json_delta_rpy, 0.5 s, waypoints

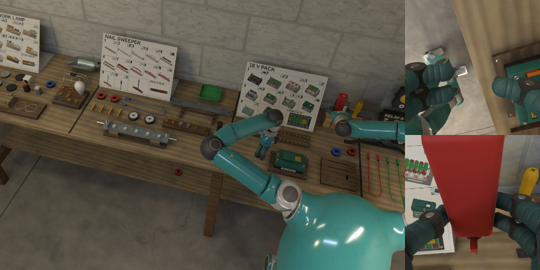R 641 14 252, 92 -5 -40, -5 -100 1, 35, tips 0 -27 146, 12 25 146, -12 25 146. L 345 324 172, 0 0 -100, 93 -36 0, 33, tips 0 26 129, 12 -24 131, -12 -24 131. Base. Camera -733 440 1485, 64 10 -76, 22 -97 6

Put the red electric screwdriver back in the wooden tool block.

{"right": {"position": {"x": -1.1, "y": -0.1, "z": 1.1}, "rotation": {"roll": 0.0, "pitch": -0.1, "yaw": 0.0}, "grip": 0.16, "thumb": {"thumb_x": 0.0, "thumb_y": 37.4, "thumb_z": -17.2}, "index": {"index_x": 0.0, "index_y": -31.1, "index_z": -13.1}, "middle": {"middle_x": 0.0, "middle_y": -30.9, "middle_z": -13.1}}, "left": {"position": {"x": -0.8, "y": -0.4, "z": 0.1}, "grip": 0.27, "thumb": {"thumb_x": 0.0, "thumb_y": -0.1, "thumb_z": 0.0}, "index": {"index_x": 0.0, "index_y": -0.3, "index_z": 0.1}, "middle": {"middle_x": 0.0, "middle_y": -0.2, "middle_z": 0.0}}, "base": {"forward": 89.1, "left": -37.9, "turn_left": -0.1}}
